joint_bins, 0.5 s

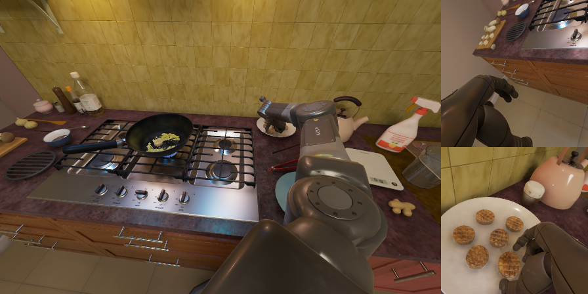R joints 78 73 -108 47 63 -61 122, 354 -815 23, 25 -18 -95, -57 -82 0, 34, tips 15 13 124, 15 80 125, 7 44 74, -10 41 66, -21 39 59. L joints 87 78 -71 133 70 -80 55, 383 291 224, 0 0 -100, -100 0 0, 68, tips 15 -5 125, 24 -88 125, 7 -89 126, -10 -41 66, -22 -39 59. Torso joints 379. Base. Head -46 42. Camera 49 -62 568, 52 -53 -67, -72 -70 0

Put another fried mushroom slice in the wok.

128 128 128 128 128 128 128 70 128 132 128 127 124 128 128 128 128 128 128 128 128 128 128 128 128 128 128 128 128 128 181 128 128 128 128 128 128 128 128 128 128 128 128 128 128 128 128 128 128 128 128 128
